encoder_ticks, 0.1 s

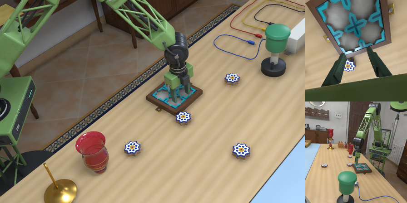R joints 0 43 102 0 35 -129, 866 7 54, 0 0 -100, 77 64 0, 59. Torso joints 547. Base. Camera 896 -1097 1098, -10 72 -69, 99 1 -13
2042,2533,3208,2049,2450,578,59,547,0,0,2048

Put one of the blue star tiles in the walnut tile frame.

2074,2526,3214,2048,2451,666,59,547,0,0,2048
